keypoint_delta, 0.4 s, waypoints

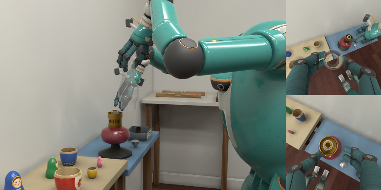R -88 243 1364, -41 91 -12, -29 -1 96, 52, tips 0 -37 146, 12 32 147, -12 32 147. L -44 70 1138, -42 84 34, 63 -1 78, 34, tips 0 26 145, 12 -24 146, -12 -26 146. Base. Camera 441, 0 15 99, 100 0 0

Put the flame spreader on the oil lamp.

R520558542536516522550517510t500507499i500496499m500496499 L499499501493501489510501512t500481494i500516495m500516495 B500500500
